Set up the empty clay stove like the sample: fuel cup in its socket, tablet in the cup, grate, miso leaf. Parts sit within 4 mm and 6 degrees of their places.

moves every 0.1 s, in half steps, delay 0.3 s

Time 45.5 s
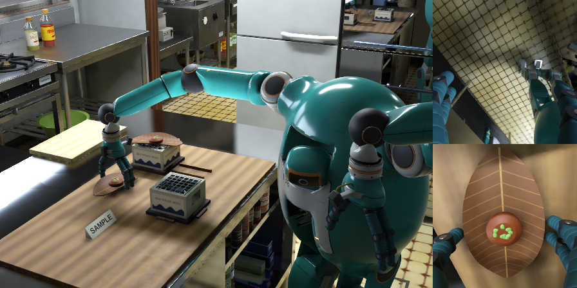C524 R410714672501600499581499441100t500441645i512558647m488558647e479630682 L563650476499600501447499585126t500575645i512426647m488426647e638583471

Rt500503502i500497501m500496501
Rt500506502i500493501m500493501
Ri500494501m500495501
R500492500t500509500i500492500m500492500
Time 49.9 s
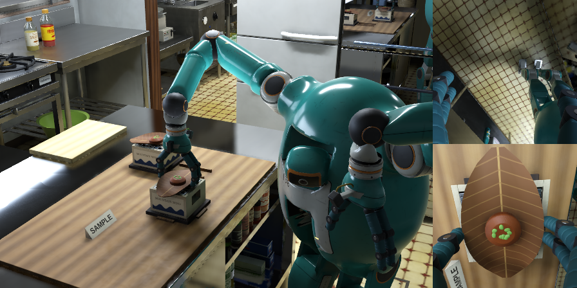C524 R467692631501600499590499455102t500438645i512557647m488557646e494605694 L563650476499600500447499585126t500575645i512426647m488426647e638583471

R482438534t500494500m500510500
R469440558
R460452581502500501500e552462516
R453468593e546474515
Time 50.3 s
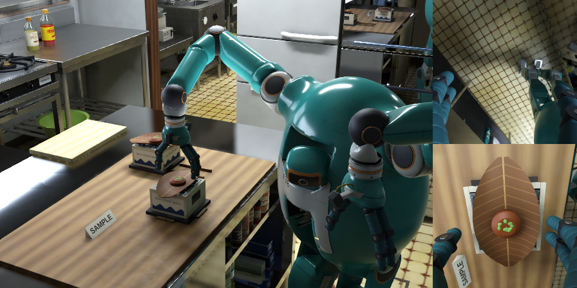C524 R465682635500600499589499455120t500430645i512567647m488567647e499599696 L563650476499600500447499585126t500575645i512426647m488426647e638583471

R453480593e535482511
R459492582
R466498568
R478506547
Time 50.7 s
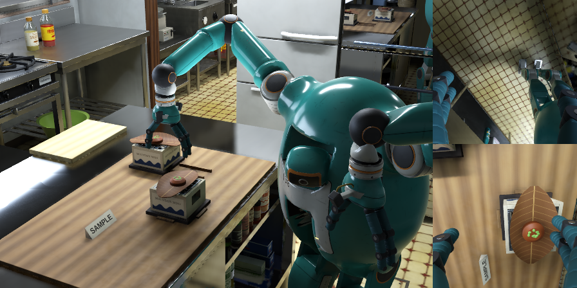C524 R455675653500600500589500455122t500429645i512569647m488569646e509593699 L563650476499600501447499585126t500575645i512426647m488426647e637583471

R486508527
R494504511
R499502502
R500500500
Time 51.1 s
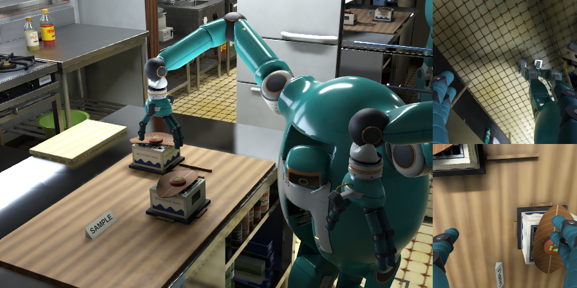C524 R450675664500600500589500455122t500429645i512569647m488569646e511592699 L563650476499600500447499585126t500575645i512426647m488426647e637582471

hold
hold
hold
hold
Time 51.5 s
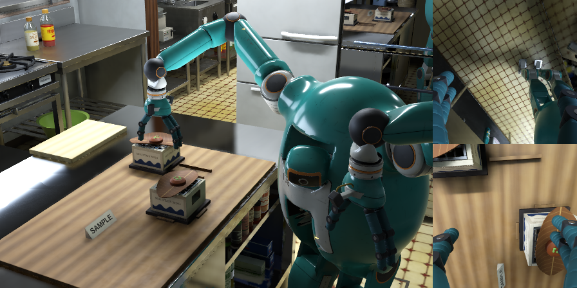C524 R450675665500600500589500455122t500429645i512569647m488569646e511592699 L563650476499600500447499585126t500575645i512426647m488426647e638582471

hold
hold
hold
hold
